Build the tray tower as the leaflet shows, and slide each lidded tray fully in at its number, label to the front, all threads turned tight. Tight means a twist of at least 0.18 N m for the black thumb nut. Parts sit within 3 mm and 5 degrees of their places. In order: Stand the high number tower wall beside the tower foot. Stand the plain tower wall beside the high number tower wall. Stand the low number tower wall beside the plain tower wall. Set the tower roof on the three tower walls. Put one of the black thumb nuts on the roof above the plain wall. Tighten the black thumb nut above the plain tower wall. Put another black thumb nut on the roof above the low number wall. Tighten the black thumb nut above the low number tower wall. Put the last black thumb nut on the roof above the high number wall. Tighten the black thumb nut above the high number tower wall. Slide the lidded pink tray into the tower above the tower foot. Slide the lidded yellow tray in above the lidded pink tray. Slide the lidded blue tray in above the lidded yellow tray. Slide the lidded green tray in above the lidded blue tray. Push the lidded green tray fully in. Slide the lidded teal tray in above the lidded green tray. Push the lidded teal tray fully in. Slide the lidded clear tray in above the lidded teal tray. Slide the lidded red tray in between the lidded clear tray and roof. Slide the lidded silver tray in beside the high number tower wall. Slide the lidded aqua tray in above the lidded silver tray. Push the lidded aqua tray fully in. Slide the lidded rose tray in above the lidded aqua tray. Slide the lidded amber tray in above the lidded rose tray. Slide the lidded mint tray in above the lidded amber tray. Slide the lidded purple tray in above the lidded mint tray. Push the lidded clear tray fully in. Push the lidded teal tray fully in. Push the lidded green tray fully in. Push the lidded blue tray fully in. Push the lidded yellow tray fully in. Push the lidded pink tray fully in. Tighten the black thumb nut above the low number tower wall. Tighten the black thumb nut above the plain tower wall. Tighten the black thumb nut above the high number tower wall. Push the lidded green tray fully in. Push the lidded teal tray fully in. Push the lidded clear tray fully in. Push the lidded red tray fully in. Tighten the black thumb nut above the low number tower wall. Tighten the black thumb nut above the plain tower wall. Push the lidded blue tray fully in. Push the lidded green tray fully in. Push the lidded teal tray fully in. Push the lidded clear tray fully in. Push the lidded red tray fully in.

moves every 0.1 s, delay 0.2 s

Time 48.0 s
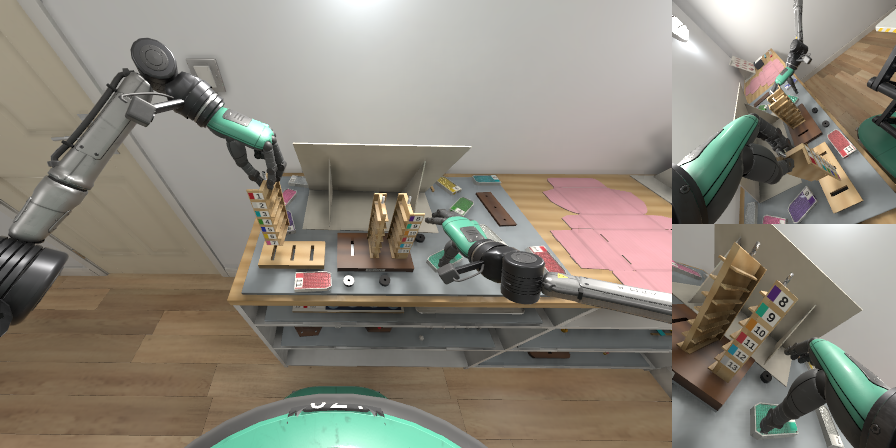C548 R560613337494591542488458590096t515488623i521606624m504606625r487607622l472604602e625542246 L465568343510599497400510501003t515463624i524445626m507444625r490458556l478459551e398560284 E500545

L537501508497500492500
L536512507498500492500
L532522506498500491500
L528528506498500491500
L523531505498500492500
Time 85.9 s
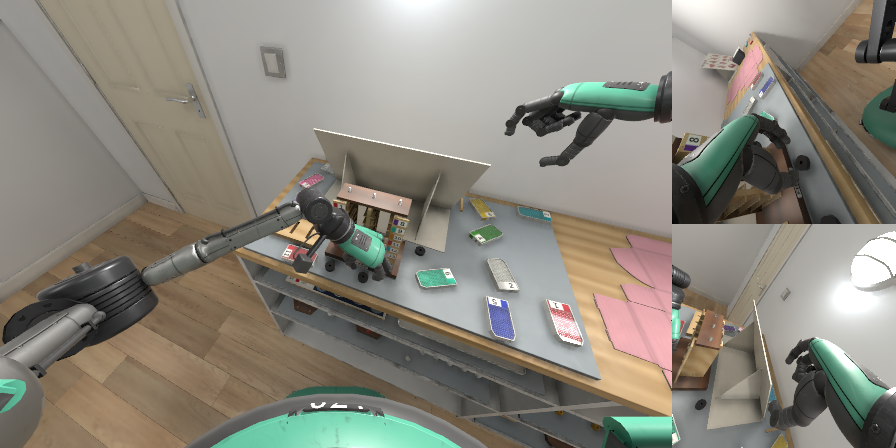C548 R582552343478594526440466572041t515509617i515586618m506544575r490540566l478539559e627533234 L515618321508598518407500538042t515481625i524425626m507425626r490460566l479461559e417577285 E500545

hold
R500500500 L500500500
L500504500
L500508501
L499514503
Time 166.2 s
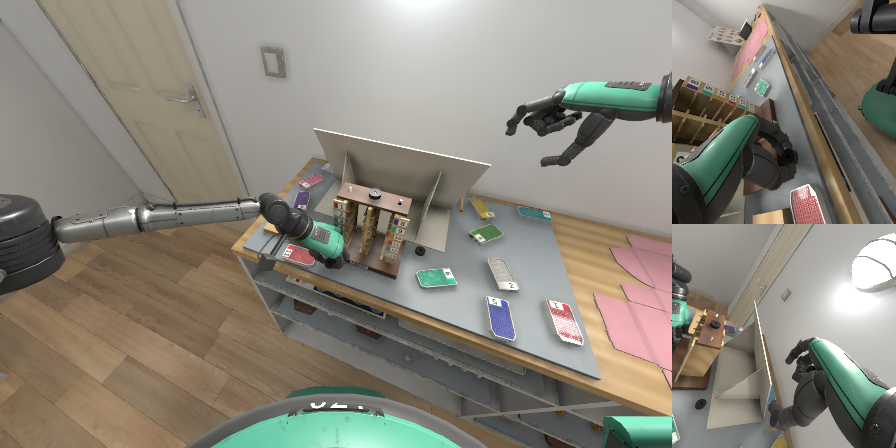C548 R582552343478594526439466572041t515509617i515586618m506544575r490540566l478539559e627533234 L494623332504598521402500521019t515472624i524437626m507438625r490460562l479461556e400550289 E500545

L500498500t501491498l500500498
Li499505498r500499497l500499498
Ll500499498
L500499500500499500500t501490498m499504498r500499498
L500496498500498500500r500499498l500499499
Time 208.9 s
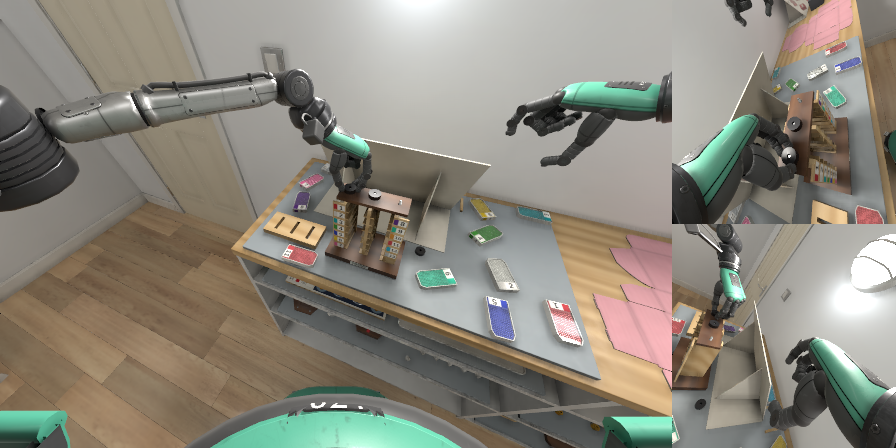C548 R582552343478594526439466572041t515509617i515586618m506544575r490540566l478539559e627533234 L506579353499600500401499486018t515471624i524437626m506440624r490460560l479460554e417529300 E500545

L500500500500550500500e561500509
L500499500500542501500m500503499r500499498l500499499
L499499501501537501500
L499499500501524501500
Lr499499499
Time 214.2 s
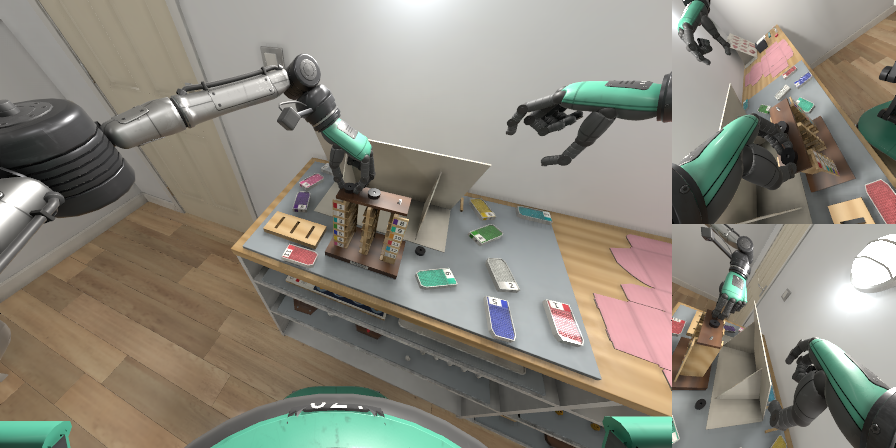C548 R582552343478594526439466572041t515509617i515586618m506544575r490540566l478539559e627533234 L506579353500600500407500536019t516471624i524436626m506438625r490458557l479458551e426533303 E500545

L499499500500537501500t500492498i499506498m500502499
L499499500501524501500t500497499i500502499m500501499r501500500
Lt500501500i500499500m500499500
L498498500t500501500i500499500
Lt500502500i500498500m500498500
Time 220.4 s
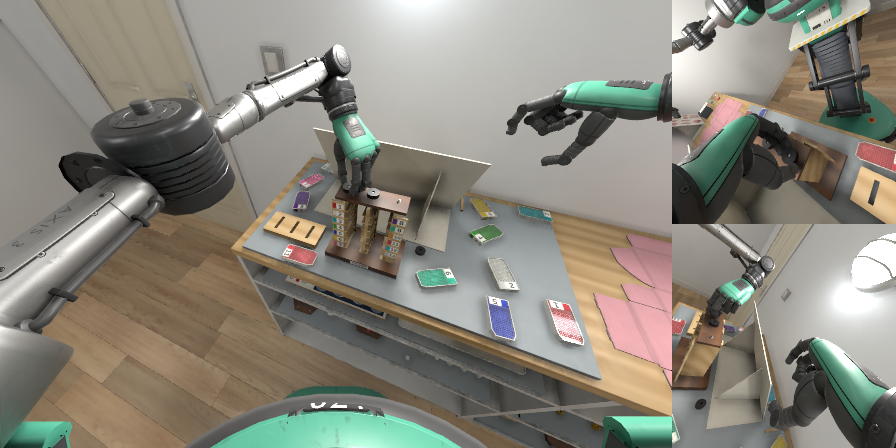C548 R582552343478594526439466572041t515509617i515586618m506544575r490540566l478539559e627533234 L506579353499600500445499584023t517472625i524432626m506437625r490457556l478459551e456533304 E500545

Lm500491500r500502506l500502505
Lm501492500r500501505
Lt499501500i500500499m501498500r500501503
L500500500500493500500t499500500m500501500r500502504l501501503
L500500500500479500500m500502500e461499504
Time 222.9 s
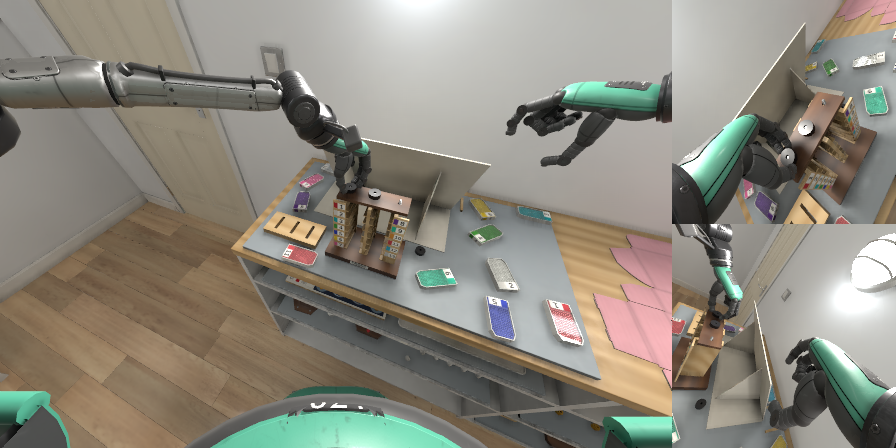C548 R582552343478594526439466572041t515509617i515586618m506544575r490540566l478539559e627533234 L506579352500600500422500437022t515472625i523434625m506435626r490460566l478461559e415515297 E500545

L500500500500523500500i500504500
L500500500500523500500i500504500
L500499500500521500500t500491498i500502499m500505499r500500499
L499499499500517500500t501483496i499505498m499508498r500500497l501499498
L499500499500509499500t500484496
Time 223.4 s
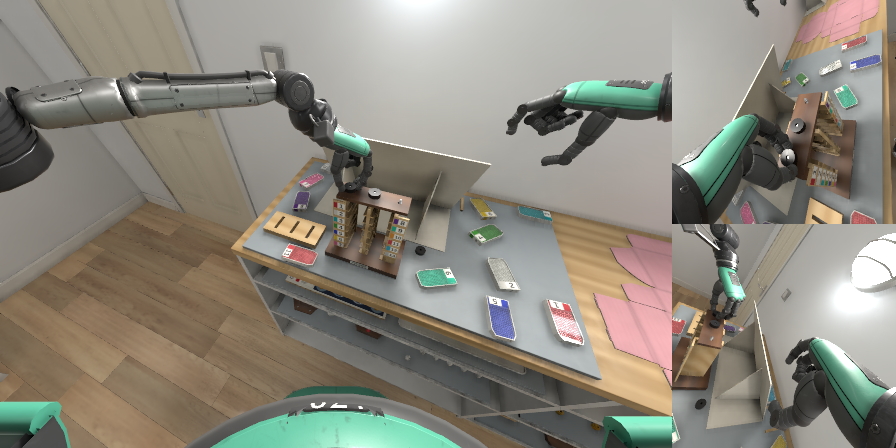C548 R582552343478594526439466572041t515509617i515586618m506544575r490540566l478539559e627533234 L506578352500600500405500468022t516474625i524437626m506435625r490460566l478461559e415522298 E500545

Lt500483495i499508497m500508497r500500497l501499497
L500499500500500500500t500481494i499510497m500509496r500500497
Lt500480494m500510496l500500498
L500499500500508501500t500476491i498512496m499512495r500500497l500500498e505501502
L500499500500528501500t501474490i498513495r500500497l500500498
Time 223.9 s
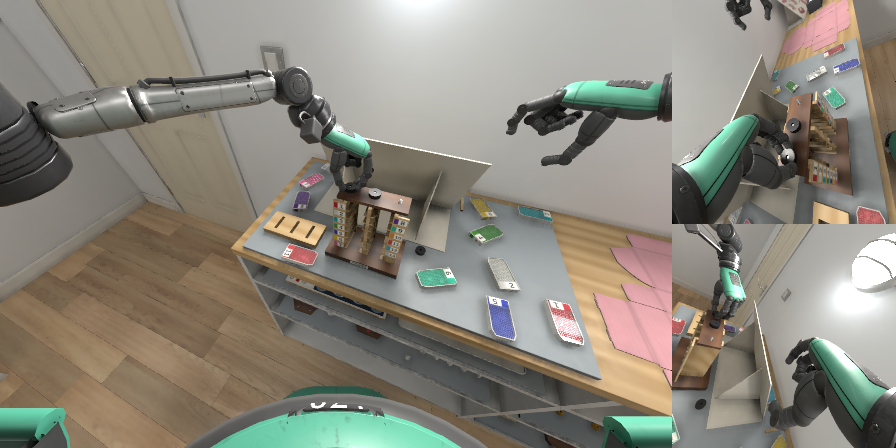C548 R582552343478594526439466572041t515509617i515586618m506544575r490540566l478539559e627533234 L506578352500600500402500479019t517471624i524437625m506437625r490460562l479460556e416526299 E500545

L500499500500536500500t500476491i498512496l500499498
L500499500499523499500t498483495i498510497m501507497r500499497l500499498
L500499499500508500500t495481493i498512496m501508496l500499498
Lt495478492i498513495m501509496l500499498
Lt495475491i497515495m500510496r499499499
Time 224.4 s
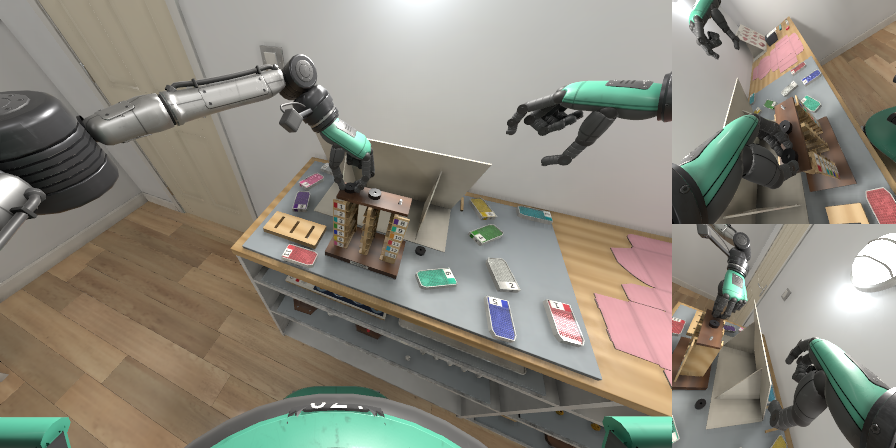C548 R582552342478594526439466572041t515509617i515586618m506544575r490540566l478539559e627533233 L506578352500600500401500517017t520470624i524436625m505439625r491459558l479459552e423531302 E500545

Lt494476491m500510495l500499499
Li497514495r499499499
L500500500500511500500i498515495r500499499e511499503
L500500500500529501500
L500499500499532500500
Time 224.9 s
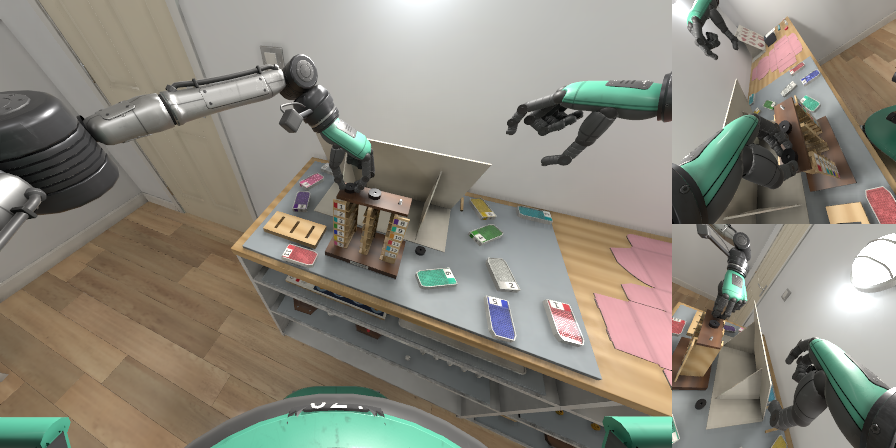C548 R582552343478594526439466572041t515509617i515586618m506544575r490540566l478539559e627533234 L506578352500600501402500519017t519469624i524436625m505439625r490458556l478458551e423531302 E500545

L500499500499518500500t493476491r500499500
hold
L499499499
hold
L500499499500502500500t492477491
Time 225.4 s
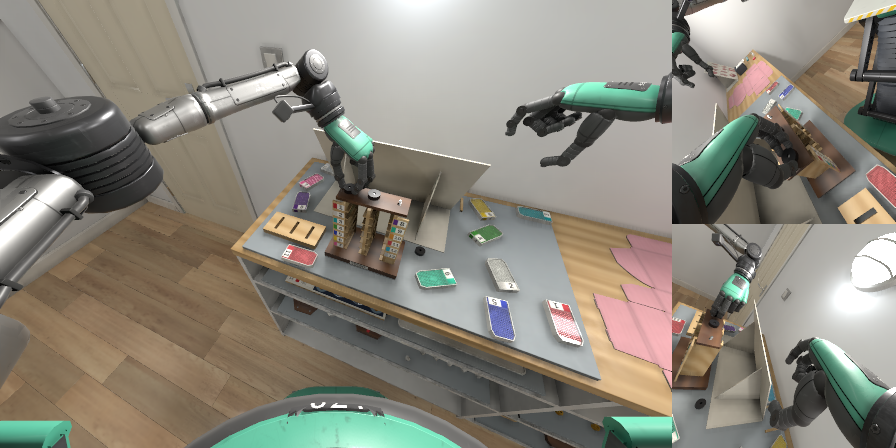C548 R582553343478594526439466572041t515509617i515586618m506544575r490540566l478539559e627533234 L506579352500600500413500550016t519469624i524436625m505440624r490457556l478458551e434533304 E500545

L500499500500513500500
L500499500500523501500
L500499500500518501500
hold
L499499499500502500500t492477491
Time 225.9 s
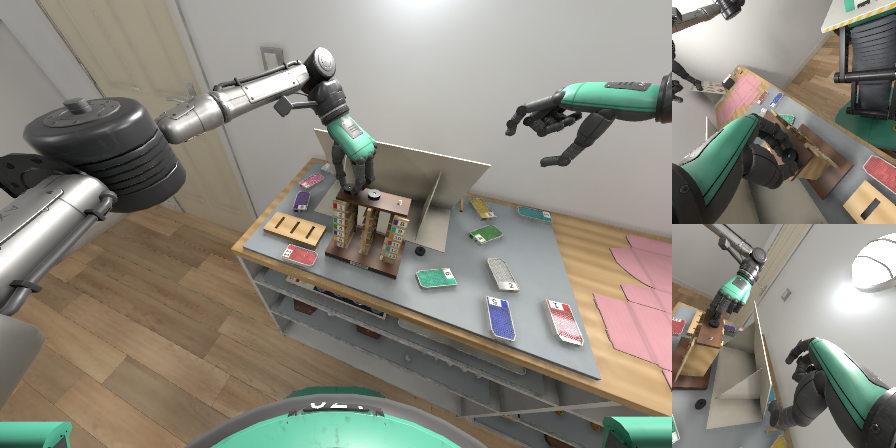C548 R582553343478594526439466572041t515509617i515586618m506544575r490540566l478539559e627533234 L506579352500600500425500566016t518469624i524436625m505440624r490457556l478458551e441533305 E500545

hold
hold
L499499500500506500500
L499499500500511500500t491477491i497516494
L500499499500508501500
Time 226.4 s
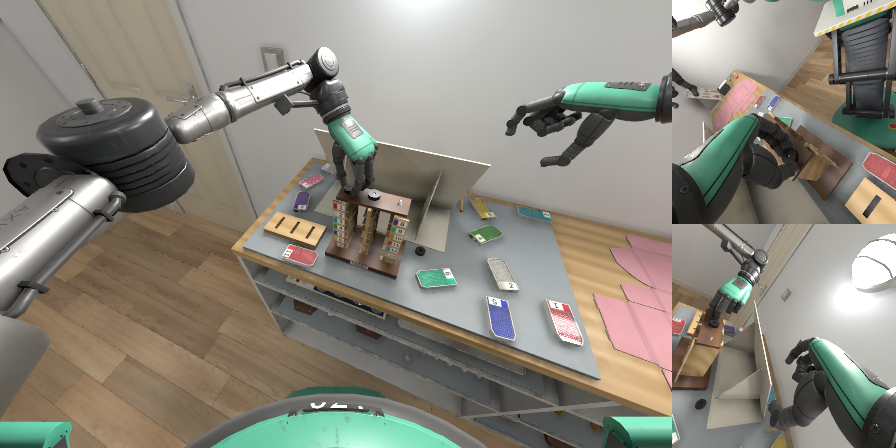C548 R582552343478594526439466572041t515509617i515586618m506544575r490540566l478539559e627533234 L506579353500600500427500569017t518469624i524436625m505439624r490457556l478458551e443533305 E500545

L500499499
hold
L499499499500501500500
hold
L499499500500503500500
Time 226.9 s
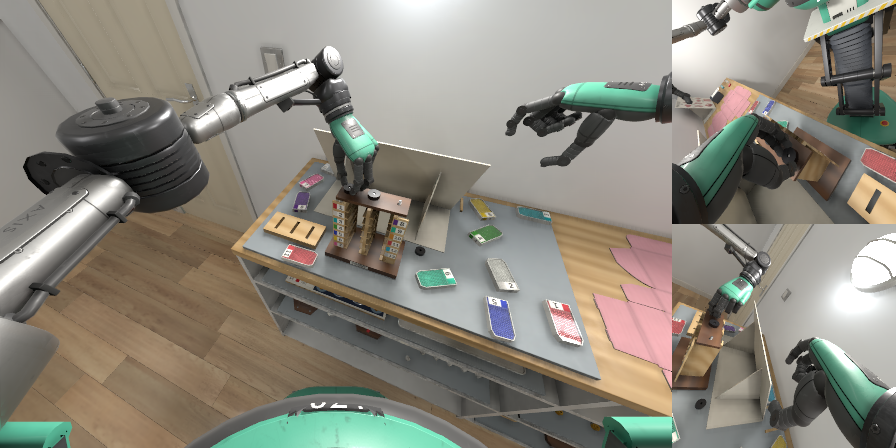C548 R582552343478594526439466572041t515509617i515586618m506544575r490540566l478539559e627533234 L506579353500600500433500575017t517469624i524435625m505440624r490457556l478458551e448533305 E500545

L499499500500506500500t491477491m501510495
L500499499500506500500
hold
L499499499
hold
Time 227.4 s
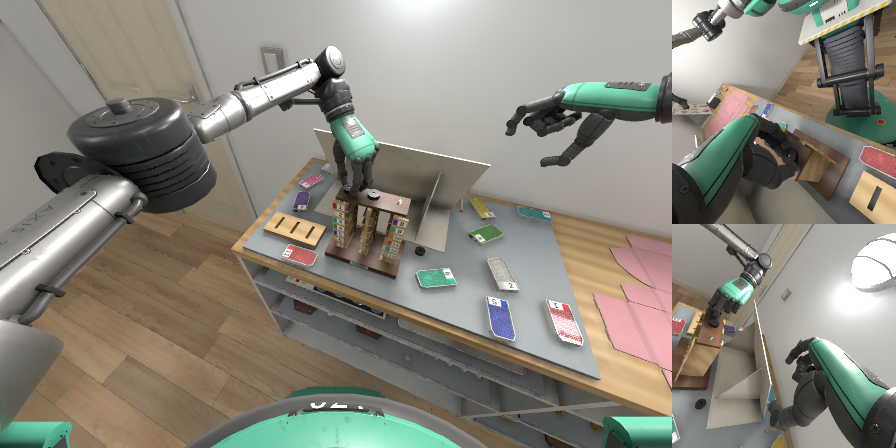C548 R582553343478594526439466572041t515509617i515586618m506544575r490540566l478539559e627533234 L506579353500600500438500578017t516469624i524435625m505440624r490457556l478458551e450533305 E500545

hold
L499499500500505501500
L499499500500509501500
L500499499500507500500
hold
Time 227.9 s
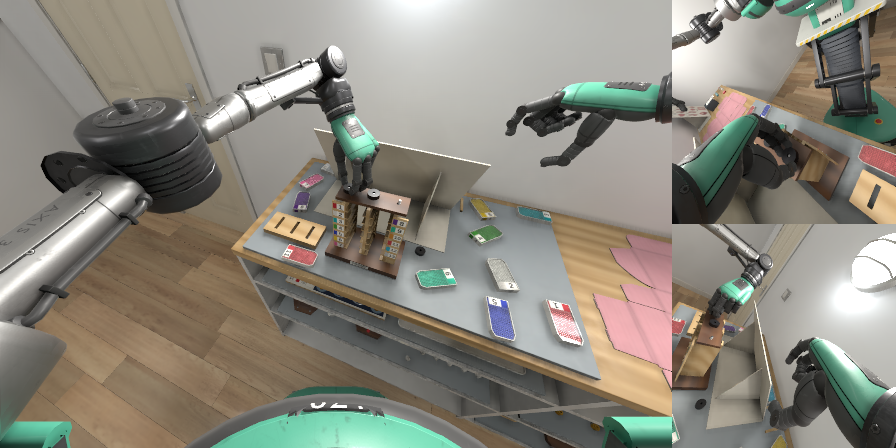C548 R582552343478594526439466572041t515509617i515586618m506544575r490540566l478539559e627533234 L506579353500600500441500581017t516469624i524435625m505440624r490457556l478458551e452533304 E500545

hold
hold
hold
L500499499500504501500
L499499499500507501500
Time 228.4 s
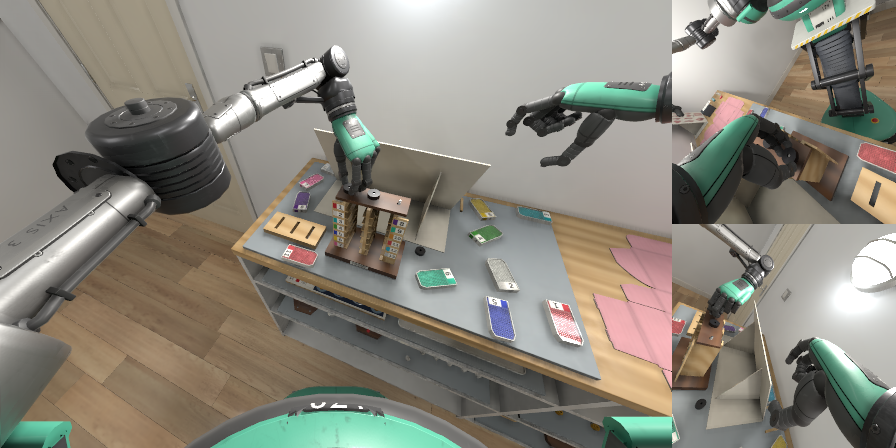C548 R582552343478594526439466572041t515509617i515586618m506544575r490540566l478539559e627533234 L506579353500600500443500582017t517469624i524435625m505440624r490457556l478458551e455533304 E500545

hold
hold
hold
hold
hold
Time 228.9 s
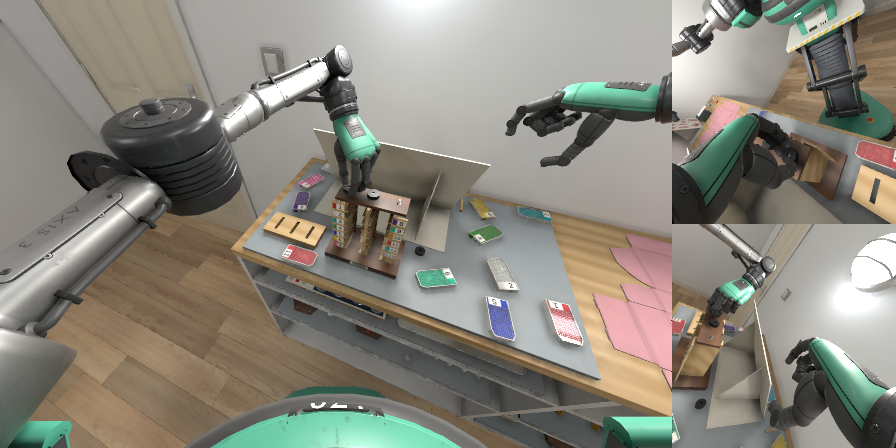C548 R582553343478594526439466572041t515509617i515586618m506544575r490540566l478539559e627533234 L506579353500600500448500585017t517469624i524435625m505440624r490457556l478458551e458532303 E500545

Lt494484495i498513496m501507497
Lt498495499i499504499m500502499
Lt500501500i500499500m500499500
Lt500501500i500498500m500498500
Lt500501500i500498500m500497500
L500500500t499502500i500498500m500497500
Lt499506500i500495500m500492501r500501502l500501501
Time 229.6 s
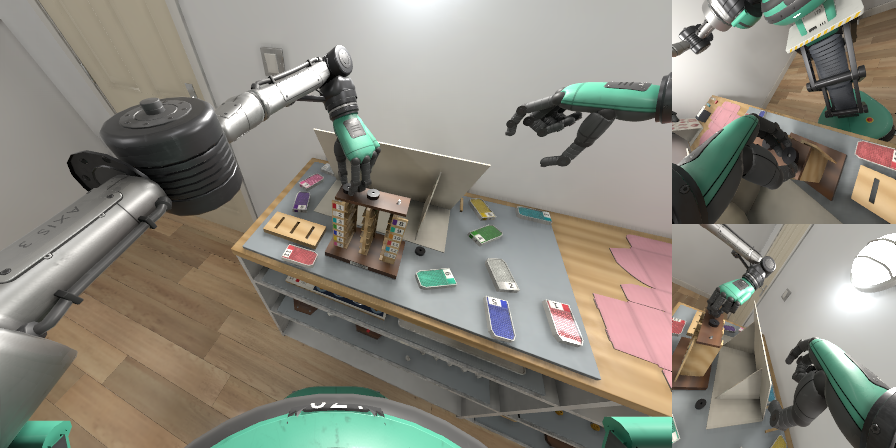C548 R582553343478594526439466572041t515509617i515586618m506544575r490540566l478539559e627533234 L506579353500600500448500586021t517471624i524433626m505439624r490457556l478458551e459532303 E500545

Lt499507500i500494500m501489501r500502503l500502504
Lt499505500i500496500m502489501r500502507l501503504
Li500499500m501495500l501501505
L500499500t499502500
L500496500t499504500i500498500m500499500r500500502l500500503
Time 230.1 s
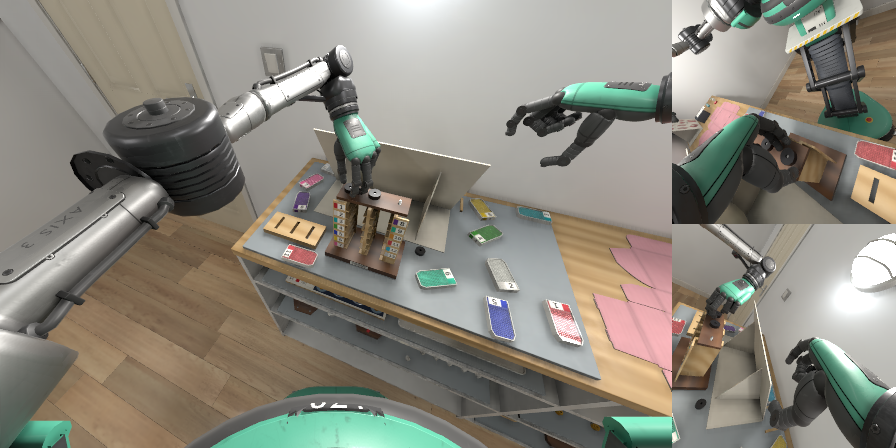C548 R582553343478594526439466572041t515509617i515586618m506544575r490540566l478539559e627533234 L506579353499600500449499586036t516478625i524426626m506427625r490459560l478460554e459532303 E500545

L500492499r500500502
L500487499t500502500r500500502l500500502
L500484500
L500483500r500501501
L500486500l501500501
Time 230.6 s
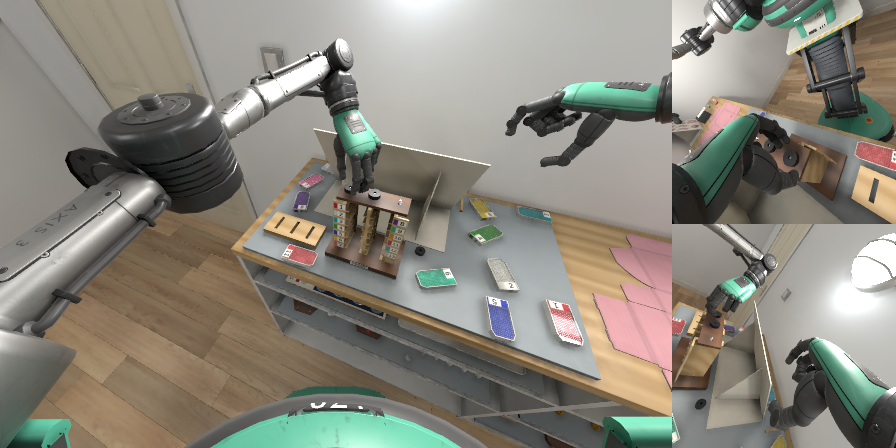C548 R582553343478594526439466572041t515509617i515586618m506544575r490540566l478539559e627533234 L506576353499600500449499586042t515482625i524425626m506425625r490459565l478461558e459531303 E500545

L500492500
hold
hold
hold
Rt500499501i500501501m500500501
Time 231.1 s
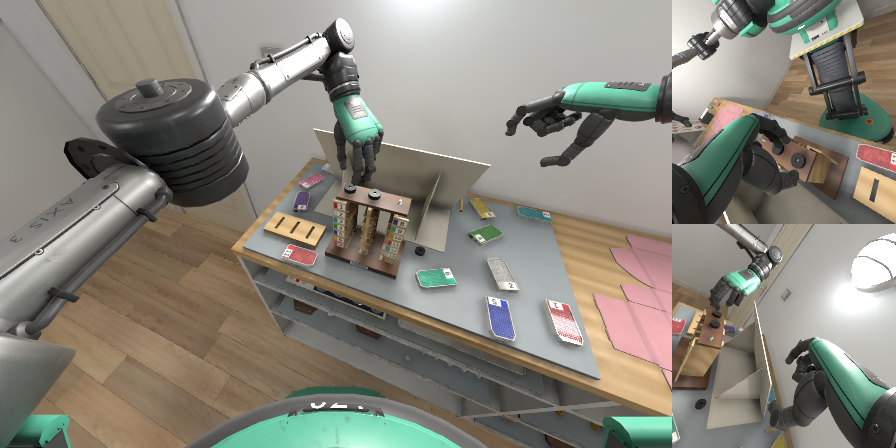C548 R582553343478594526439466572041t515509617i515586618m506544575r490540566l478539559e627533234 L506570353499600500449500586042t515482625i524424626m506424625r490460566l479461560e462528302 E500545

Rt501494504i502506505m499501513
Rt502488507i505514507m498516537
Rt499484505i505514505m499540547
Rt498486502i506510502m501553535
Rt500491500i505506500m502542515
Rt501496500m502527502
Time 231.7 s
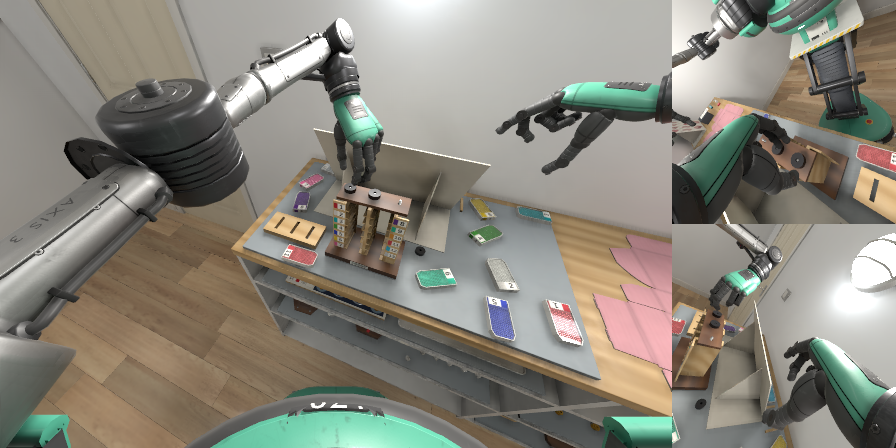C548 R582552343478594526439466572075t515494623i520601625m504568619r490540566l478539559e627533234 L506570353499600500449500586042t515482625i524424626m506424625r490460566l479461560e462528302 E500545

Rm500513500
Ri500502499m500507499
L498499500500499500500
L495498499500498499500
L489495499499494499500e467498505
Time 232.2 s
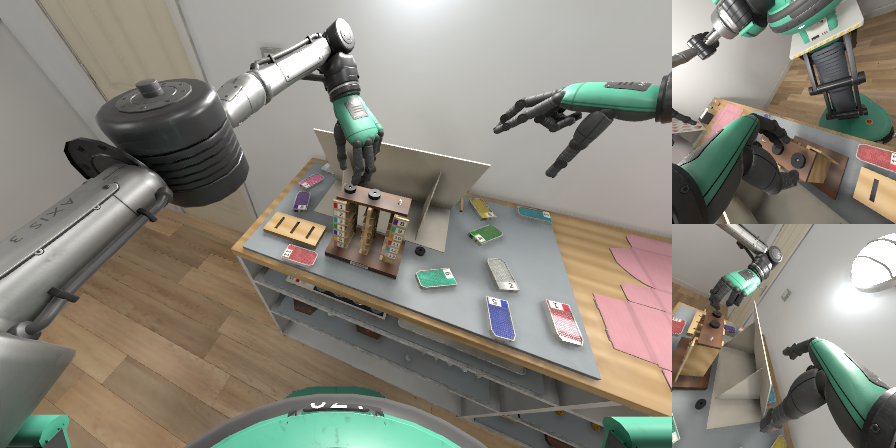C548 R582552343478594526439466572096t516488623i524603625m506606625r490540566l478539559e627533234 L506570353499600500448499586042t515482625i524424626m506424625r490460566l479461560e462528302 E500545

L481493498498489499500e456496506
L473490498498485498500
L467487497497481497500
L463487496497478496500
L461487495497477496500
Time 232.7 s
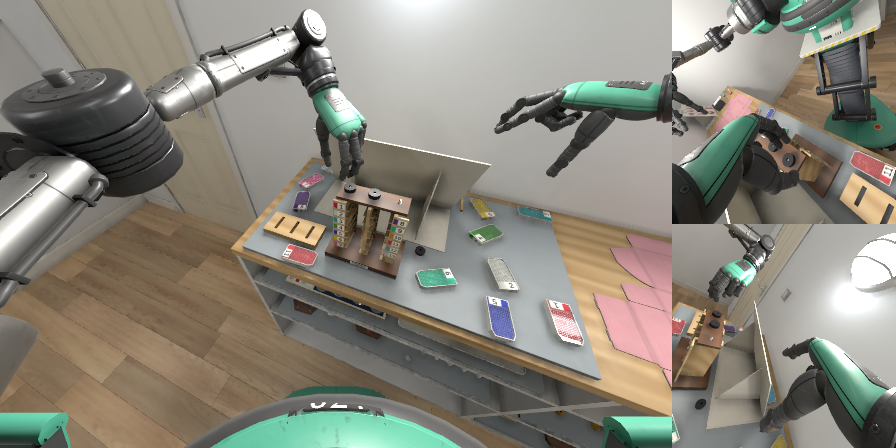C548 R582552343478594526439466572096t516488623i523602625m506606625r490540566l478539559e627533234 L497566352502600498434502575042t515482625i524424626m506424625r490460566l479461560e443527305 E500545

L460487495497476496500e441499482
L459488495497476496500e443498475
L459490495498477496500e448500472
L459492495499477495500
L458493495499476495500
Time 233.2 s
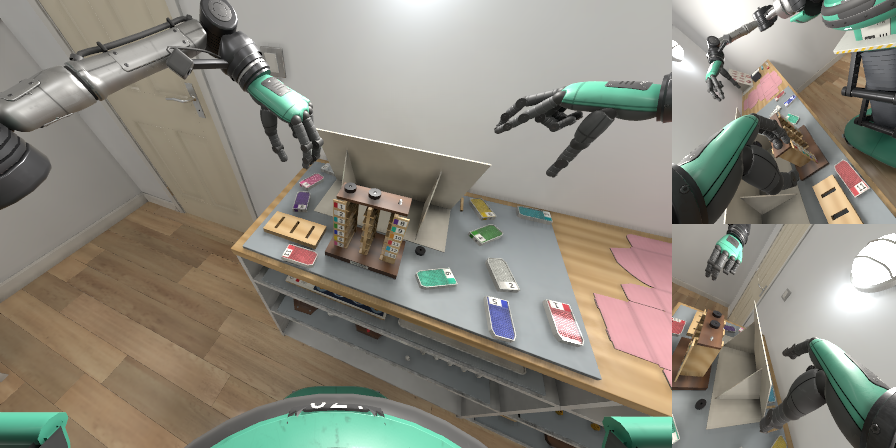C548 R582552343478594526439466572096t516488623i523602625m506606625r490540566l478539559e627533234 L476560349510599496408511539042t515482625i524424626m506424625r490460566l479461560e410527297 E500545

L458495495499476496500
L458494495499477496500
L458495495500477495500
L458495495501477495500e471500459
L459495495501476496500
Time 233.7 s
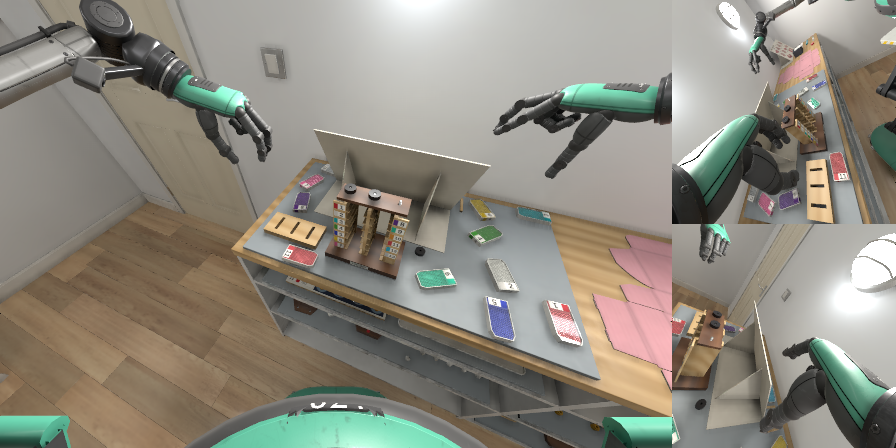C548 R582553343478594526439466572096t516488623i523602625m506606625r490540566l478539559e627533234 L453557347519598501402519496042t515482625i524424626m506424625r490460566l479461560e387530278 E500545

L459495495501476496500
L459495495501477496500
L459496494502477496500
L459495494502477496500
L462496495502478497500
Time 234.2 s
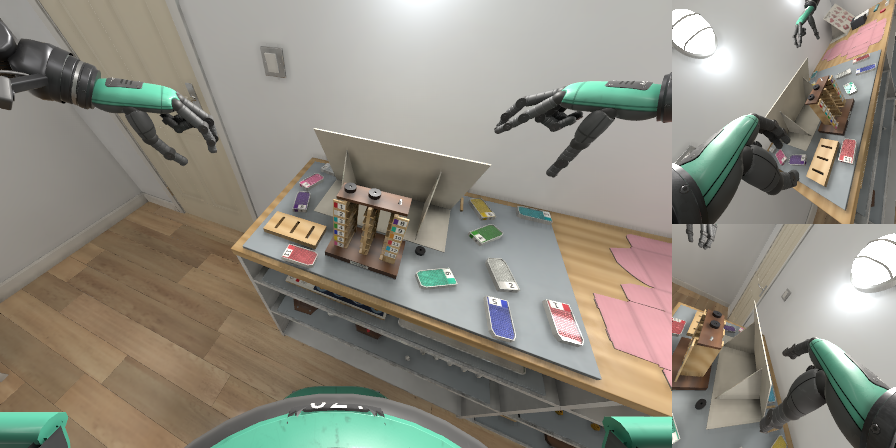C548 R582552343478594526439466572096t516488623i523602625m506606625r490540566l478539559e627533234 L431554345524596513415528455042t515482625i524424626m506424625r490460566l479461560e374531255 E500545

L467497496502481498500
L475497497502485498500
L483498498501490499500
L491499499501495500500
hold
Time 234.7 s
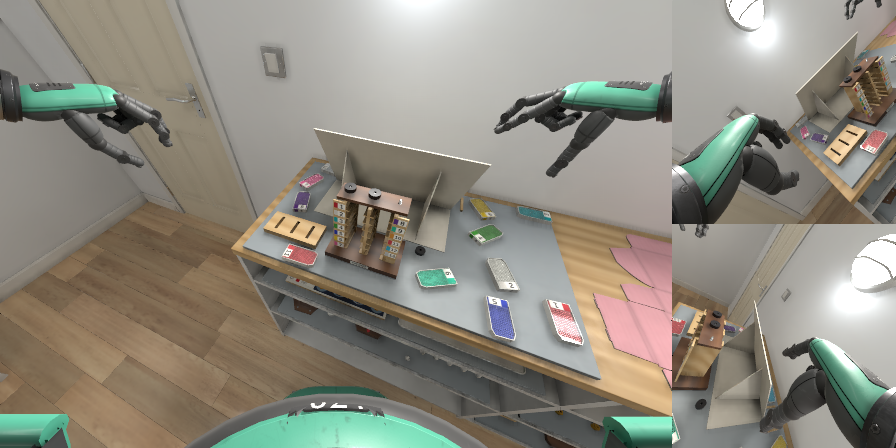C548 R582552343478594526439466572096t516488623i523602625m506606625r490540566l478539559e627533234 L414552343523594525437534430042t515482625i524424626m506424625r490460566l479461560e370533237 E500545

L500500500500500500500
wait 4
L501500500
hold
hold
hold
B500502498
B502510489
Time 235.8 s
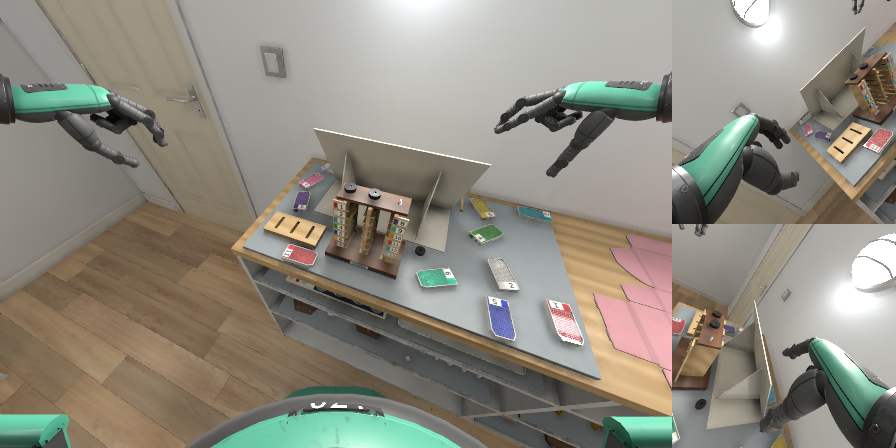C548 R582552343478594526439466572096t516488623i523602625m506606625r490540566l478539559e627533234 L412552343522594527439534428042t515482625i524424626m506424625r490460566l479461560e370533235 E500545

B506523474
B510536460
B512546449
B514553441
B516556437
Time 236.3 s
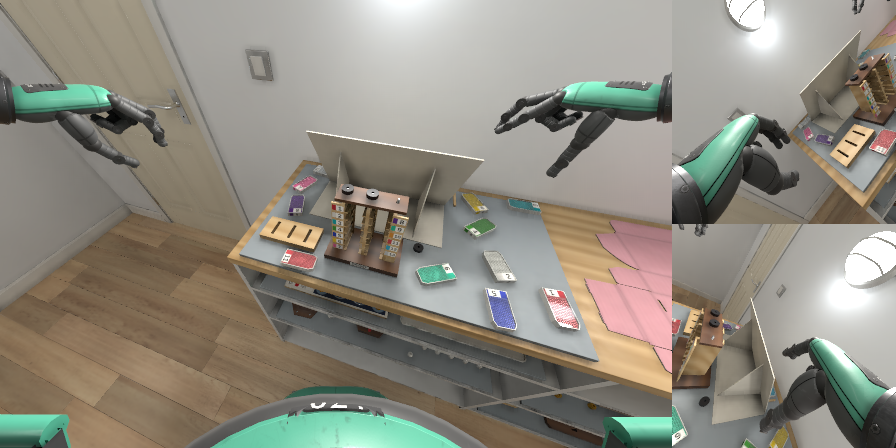C548 R582553343478594527440465572096t516488623i523602625m506606625r490540566l478539559e628533236 L412551343521594527439534428042t515482625i524424626m506424625r490460566l479461560e370533232 E500545

B516556437
B515552440
B512545448
B509535460
B506524473
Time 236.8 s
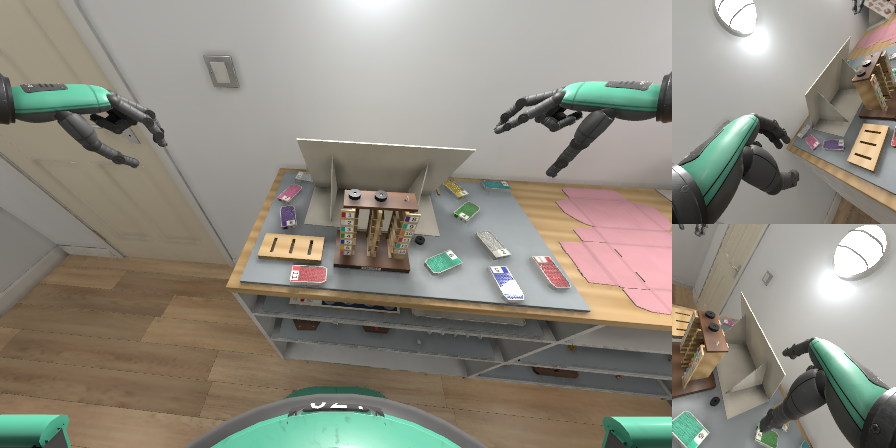C548 R582552343478594526439466572096t516488623i523602625m506606625r490540566l478539559e630533236 L412552343522594526439534428042t515482625i524424626m506424625r490460566l479461560e373533231 E500545

B503511487
hold
hold
hold
hold
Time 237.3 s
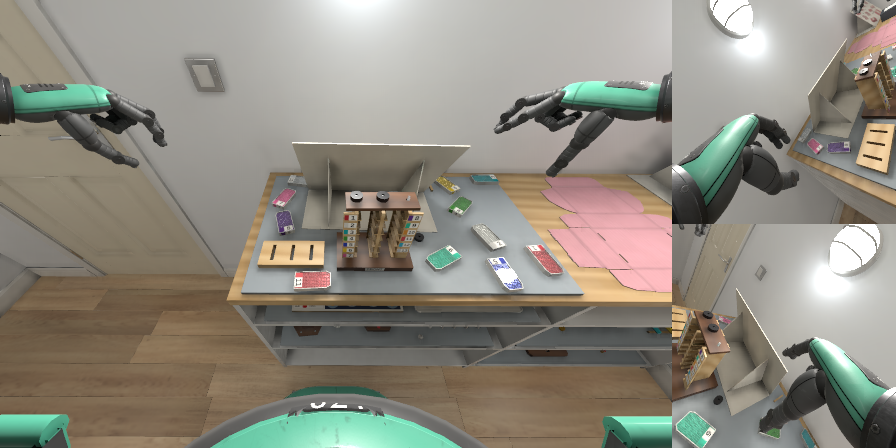C548 R582552343478594526439466572096t516488623i523602625m506606625r490540566l478539559e627533234 L412552343522594526439534428042t515482625i524424626m506424625r490460566l479461560e370533235 E500545

hold
hold
hold
L502499499
hold
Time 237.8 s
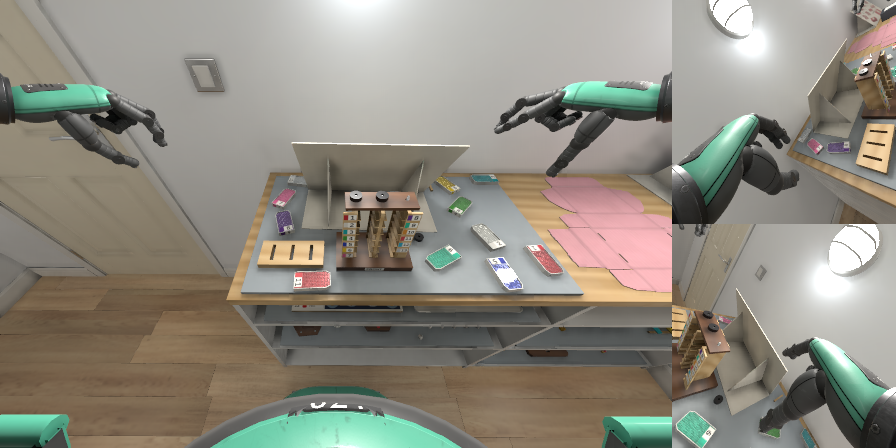C548 R582552343478594526439466572096t516488623i523602625m506606625r490540566l478539559e627533234 L412552343522594526439534428042t515482625i524424626m506424625r490460566l479461560e370533234 E500545

hold
hold
hold
hold
hold
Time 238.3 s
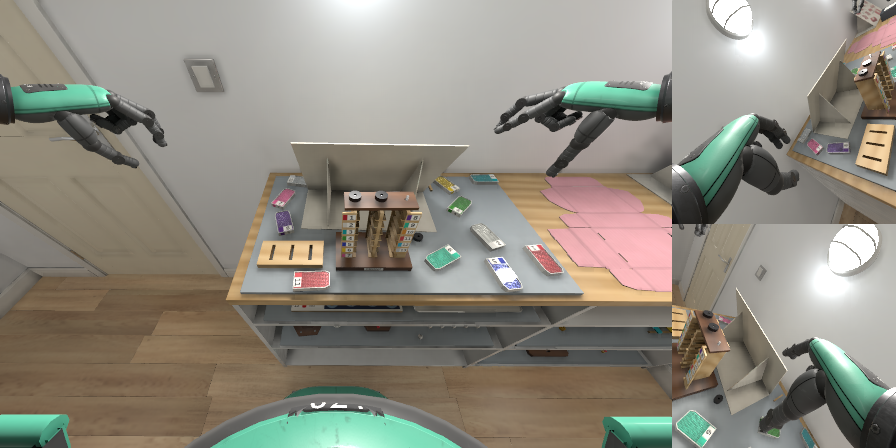C548 R582552343478594526439466572096t516488623i523602625m506606625r490540566l478539559e627533234 L412552343522594527439534428042t515482625i524424626m506424625r490460566l479461560e370533234 E500545

hold
hold
hold
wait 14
R498505501500501500500t499502500i501501499m500497500
R495513503499502499500t499506501i501500500
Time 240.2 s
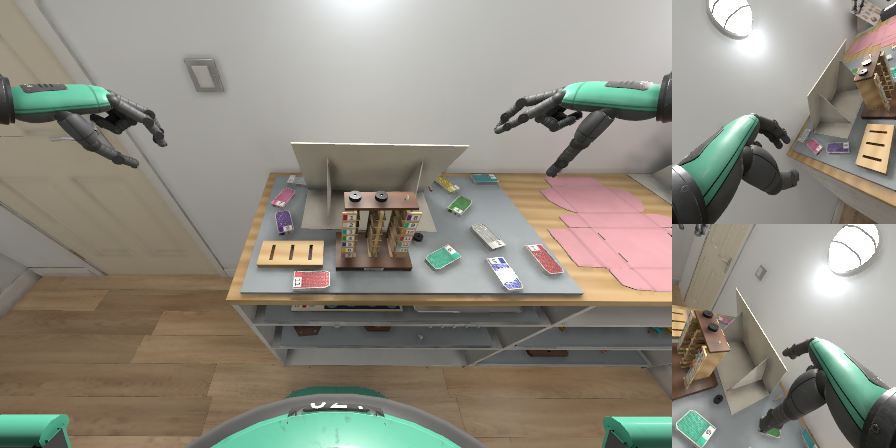C548 R582552343478594526439466572096t516488623i523602625m506606625r490540566l478539559e627533234 L412552343522594527439534428042t515482625i524424626m506424625r490460566l479461560e370533234 E500545

R491524505498504498500t500509501i500498500m500494500
R487534507497505498500t500510501i500497499m500492500
R484542509496506498500t500512500i500493499m500488500
R482547510496507497500t500512500m500487500
R481549511496508497500t500512500i500492499m500488500
